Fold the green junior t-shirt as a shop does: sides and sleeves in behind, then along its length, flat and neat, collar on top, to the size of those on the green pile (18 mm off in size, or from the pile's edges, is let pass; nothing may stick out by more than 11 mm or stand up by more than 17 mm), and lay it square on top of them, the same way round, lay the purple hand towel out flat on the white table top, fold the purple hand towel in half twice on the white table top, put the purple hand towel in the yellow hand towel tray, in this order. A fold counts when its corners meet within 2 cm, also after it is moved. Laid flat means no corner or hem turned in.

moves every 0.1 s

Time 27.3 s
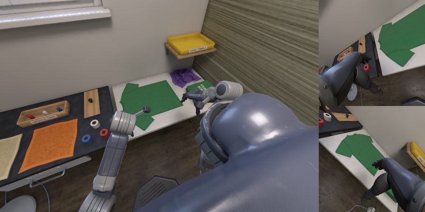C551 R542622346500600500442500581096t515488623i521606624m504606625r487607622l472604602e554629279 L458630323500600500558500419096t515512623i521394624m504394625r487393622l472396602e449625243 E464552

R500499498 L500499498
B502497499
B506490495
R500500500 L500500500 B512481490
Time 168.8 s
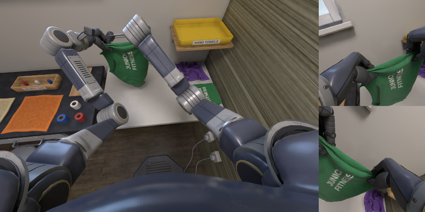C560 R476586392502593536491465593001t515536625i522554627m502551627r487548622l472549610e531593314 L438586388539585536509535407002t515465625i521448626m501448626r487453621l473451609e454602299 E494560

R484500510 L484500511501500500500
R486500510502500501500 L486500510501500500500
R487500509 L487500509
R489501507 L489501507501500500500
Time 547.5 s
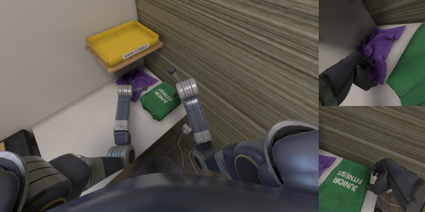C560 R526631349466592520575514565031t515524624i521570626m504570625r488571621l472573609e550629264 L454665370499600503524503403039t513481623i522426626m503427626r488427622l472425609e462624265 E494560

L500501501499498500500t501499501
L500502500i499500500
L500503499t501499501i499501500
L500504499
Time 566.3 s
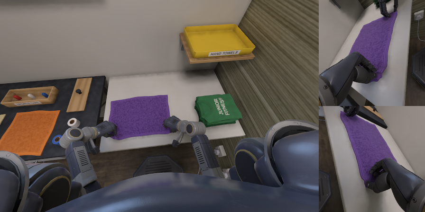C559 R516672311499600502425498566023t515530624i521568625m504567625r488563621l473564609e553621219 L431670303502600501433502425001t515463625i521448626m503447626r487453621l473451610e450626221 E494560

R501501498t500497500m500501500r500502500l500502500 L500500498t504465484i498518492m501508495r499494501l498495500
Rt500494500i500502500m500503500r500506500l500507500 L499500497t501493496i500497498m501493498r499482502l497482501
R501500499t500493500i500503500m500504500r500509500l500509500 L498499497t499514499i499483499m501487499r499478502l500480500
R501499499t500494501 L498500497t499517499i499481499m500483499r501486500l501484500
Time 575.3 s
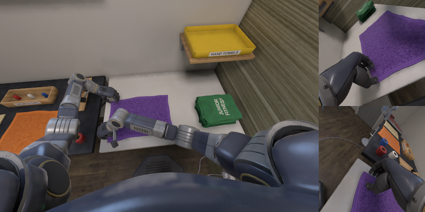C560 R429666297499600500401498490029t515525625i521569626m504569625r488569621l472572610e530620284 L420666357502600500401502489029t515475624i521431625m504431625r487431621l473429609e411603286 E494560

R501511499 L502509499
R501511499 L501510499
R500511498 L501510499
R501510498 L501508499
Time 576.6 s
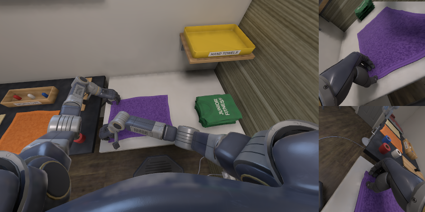C559 R428672297498600500401498490020t515529625i521563626m504564625r488564621l472567610e530620283 L420672358502600500401502489023t515472624i521434625m504435625r487435621l472434609e412603288 E494560

Rt500506499i500493499m500495500r500495500l500494500 Lt500496500i500504500m500504500r500505500l500505500
Rt500506499i500493499m500495500r500495500l500494500 Lt500496500i500504500m500504500r500505500l500505500
Rt500506500i500494500m500495500r500495500l500494500 Lt500496500i500504500m500504500r500505500l500505500
Rm500495500r500495500l501494500 Lt500496500i500504500m500504500r500505500l500505500
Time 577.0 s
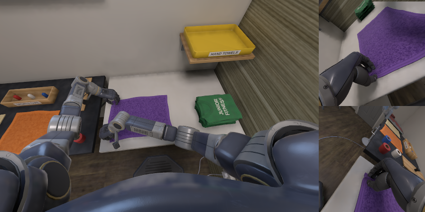C559 R428672297498600500401498490007t514535625i521555626m504558625r488558622l472559610e530620283 L420672358502600500401502489014t515468624i521439625m504440625r487442621l472440609e412603288 E494560

Rt501504500i500495500m500495500r500495500l501494500 Lt500496500i500504500m500504500r500505500l500505500
Rt501506500i500494499m500495500r500495500l500494500 Lt500495500i500504500m500504500r500505500l500505500
Rt500507500i500493499m500495500r500495500l500494500 Lt500495500i500504500m500504500r500505500l500505500
Rt500504499m500494499r500495500l500495499 Lt500495500i500505500m500504500r500505500l500505500
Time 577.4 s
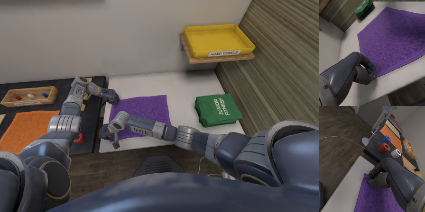C559 R428672297498600500401498490002t515536626i521553626m503554626r488552622l472551610e530620283 L420672358502600500401502489005t515464625i521444625m504444625r487448622l472446609e412603288 E494560

Rt500502498i500494498m500493499r500495500 Lt500495500i500505500m500504500r500505500l501505500
Rt500505498i500497499m501495499r500496500 Lt500494500i500505500m500505500r500505500
Rt502524492i498489496m501495497 Lt500498499i500506499m500505500
Rt505541482i497481491m501492494 Li500502500m500506500l500501500
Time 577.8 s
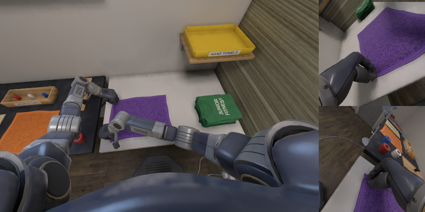C559 R428672297498600500401498490001t515535625i521551626m504552626r488547622l472549609e529620283 L420672358502600500401502489002t515465626i521447626m504448626r487453622l473451609e412603288 E494560

Rt507551471i497474486m501488492 Li500501499m500506499
Lt501485496i499506498m500502498
Lt503468488i498515494m501505496
Rm504486493 Lt506455476i498523489m501510494
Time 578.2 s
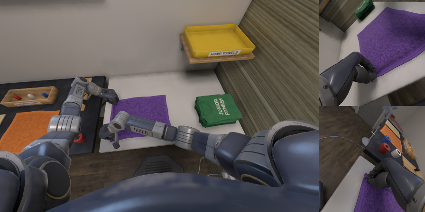C559 R428672297498600500401498490000t515538625i521552626m501552625r488547622l472549609e530620283 L420672358502600500401502489000t514463625i520447626m504449625r487453622l472451609e412603288 E494560

Ri497472485 Lt507453472i498526486m501512493
Rt507548471
Lt507454472i498527486m501513493
hold
Lt506454472
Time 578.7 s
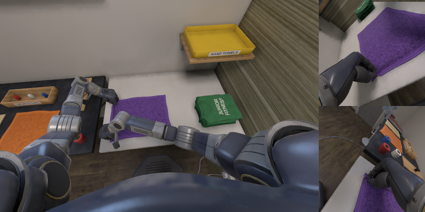C559 R428672297498600500401498490000t515539625i521552626m501552626r488547622l472549609e530620283 L420672358502600500401502489000t516461625i521447626m502451624r487453622l472451609e412603288 E494560

Lt506453472i497528486
hold
hold
Lt506453471i497529485m503512494
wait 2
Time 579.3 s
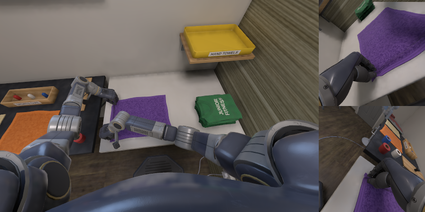C559 R428672297498600500401498490000t515539625i521552626m501552626r488547622l472549609e530620283 L420672358502600500401502489000t516461625i522446627m505451625r487453622l472451609e412603288 E494560

Lt506453471
hold
hold
R504498499 L503500498500500501500
R507495500500500501500 L506496498
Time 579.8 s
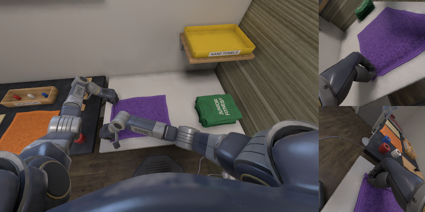C560 R429671297498600500401498490000t515539625i521553626m501552626r488547622l472549609e530620283 L421671358502600500401502489000t516461625i522446627m506450625r487453622l472451609e412603288 E494560

R508492500 L508492499500500502500
R508489500500500501500 L509489499
R510488500 L510488500501500501500
R510488500500500501500 L510488500501500501500
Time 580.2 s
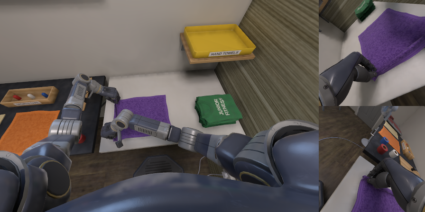C560 R433667297497600500401497490000t515539625i521553626m501552626r488547622l472549609e534622282 L424667358500600501401500489000t516460625i522446627m506450625r487453622l472451609e412605285 E494560

R510488500 L510488500500500502500
R511488500499500501500 L511488500500500502500
R512488501499500502500 L512487501
R512487501 L512486501501500501500
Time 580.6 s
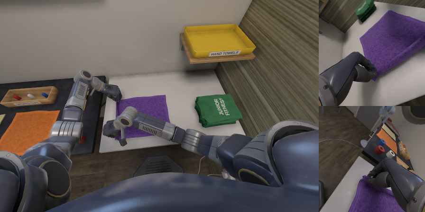C560 R437661298494600499401494490000t515539625i521553626m501552626r488547622l472549609e538623280 L429662359498600501401498489000t516460625i522446627m506450625r487453622l472451609e413607284 E494560

R513486500500500501500 L513485501501500502500
R513485501500500502500 L514485500500500502500
R514485501 L515485500500500502500
R515485501500500501500 L515484501501500502500
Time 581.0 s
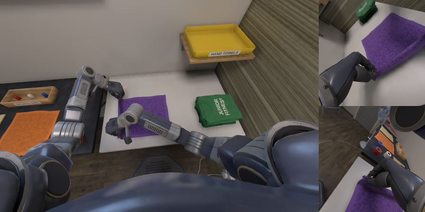C560 R442655298492600499401492490000t515539625i521553626m501552626r488547622l472549609e541625277 L435655359494600502401495489000t516460625i522446627m506450625r487453622l472451609e413607283 E494560

R515484501500500502500 L515484502501500502500e499497503
R516484501500500502500 L516484501501500503500
R517485501500500502500 L517484501501500503500
R517485501499500502500 L518484501501500502500
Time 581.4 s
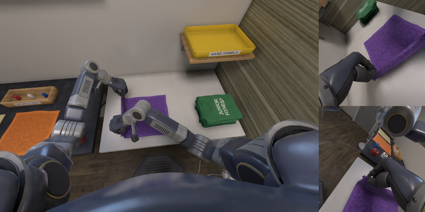C560 R449648299488599499401488490000t515539625i521553626m501552626r488547622l472549609e545626274 L441648360491599503401491489000t516460625i522446627m506450625r487453622l472451609e414607284 E494560

R518485502499500502500 L518484502501500502500
R519485502500500502500 L519485502501500503500
R520485501500500502500 L520485502501501503500
R521484501500500502500 L520484501501500503500
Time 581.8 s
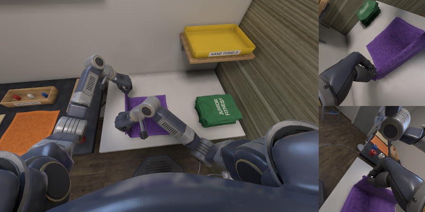C560 R457641300485599499402485490000t515539625i521553626m501552626r488547622l472549609e549628270 L449642362487599505401487489000t516460625i522446627m506450625r487453622l472451609e415606287 E494560

R521484502500499502500 L522484502501500503500
R522486502499499503500 L523485502501500503500
R523489502499500503500 L523488502501500503500
R523492502500500502500 L523491502501501504500
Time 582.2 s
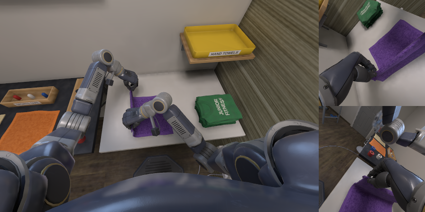C560 R467636302480598498403480489000t515539625i521553626m501552626r488547622l472549609e551629265 L459636363482598506402482489000t516460625i522446627m506450625r487453622l472451609e418604291 E494560

R523496502500500502500 L523496502501501504500
R523501502499500503500 L523501502501500503500
R523506502499500503500 L523505502501500503500
R523509502500500503500 L524508502501500503500
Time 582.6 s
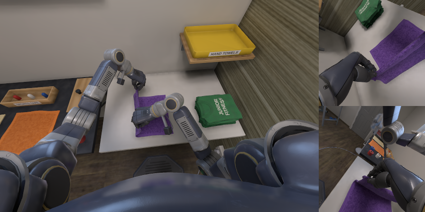C560 R476637303476597497404476490000t515539625i521553626m501552626r488547622l472549609e553629257 L469637364476597507403477489000t516460625i522446627m506450626r487453622l472451609e423602295 E494560

R524511502500500503500 L524511502502500504500
R523512502499500503500 L523512502502501504500
R521512502499500502500 L521512502501501503500e510496507
R519512502500500501500 L519511502501500502500
